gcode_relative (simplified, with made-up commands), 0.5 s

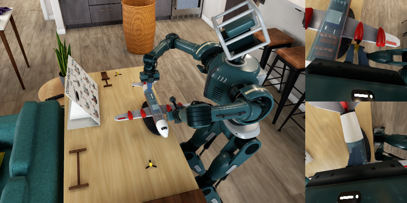R 376 -292 150, 1 0 -100, -100 1 -1, 0. L 298 -73 112, 0 -72 -69, -100 0 1, 14. Base. Camera 668 904 1069, -20 -75 -64, -97 25 1

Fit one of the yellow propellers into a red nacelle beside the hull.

T2 G91 G1 X-0.3 Y-4.5 Z-1.0 A0.0 B0.0 C0.0 S6.7
